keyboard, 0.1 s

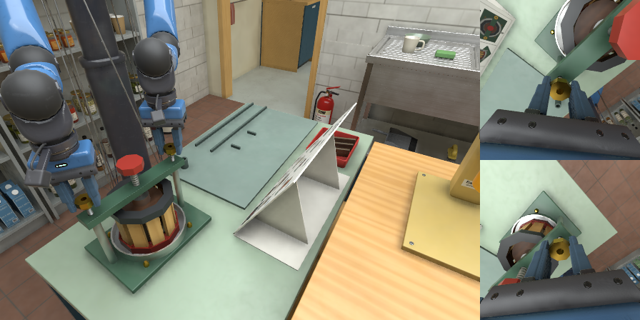R -312 394 396, 0 100 0, -93 0 -36, 32. L -178 394 580, 0 100 0, -100 0 3, 32. Base. Camera 1420, -1 60 80, 100 1 0

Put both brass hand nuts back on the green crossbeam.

R> f1 x9 L> f1 x9
